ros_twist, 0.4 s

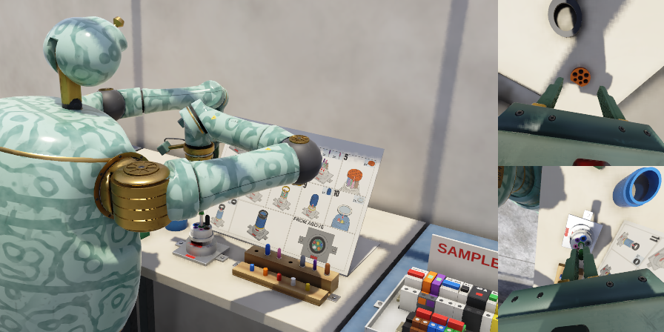R 375 -28 124, 0 0 -100, 72 70 0, 10. L 638 236 76, 0 1 -100, 80 61 1, 65. Base. Camera -456 -1060 748, 64 67 -37, 73 -69 2

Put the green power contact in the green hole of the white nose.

right_twist: {linear: {x: -0.001, y: 0.001, z: -0.011}, angular: {x: 0.00, y: 0.00, z: 0.00}}
right_gripper: {position: 0.007}
left_twist: {linear: {x: 0.000, y: 0.000, z: 0.000}, angular: {x: 0.00, y: 0.00, z: 0.00}}
left_gripper: {position: 0.065}
cmd_vel: {linear: {x: 0.000, y: 0.000}, angular: {z: 0.000}}
